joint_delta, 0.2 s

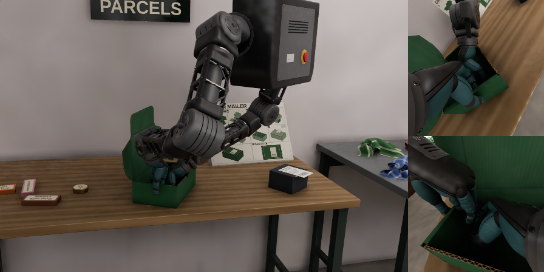R joints 19 9 -80 77 0 -22 81, 303 206 17, -25 60 -76, 93 37 -1, 21, tips 16 22 124, 15 73 125, 6 44 74, -10 40 66. L joints -30 42 -12 119 51 -51 -51, 286 230 59, 5 9 -99, -38 92 6, 12, tips 16 -28 124, 15 -67 126, 6 -43 75, -10 -40 66. Torso joints 498. Base. Camera -607 1200 597, 57 -78 -25, -81 -59 3

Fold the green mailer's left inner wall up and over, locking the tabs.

R490486505486492510501501t501499501i500500500m500500500r500500500 L504497497501497498503496t501497499i500500500m500500500r500500500 B500500500
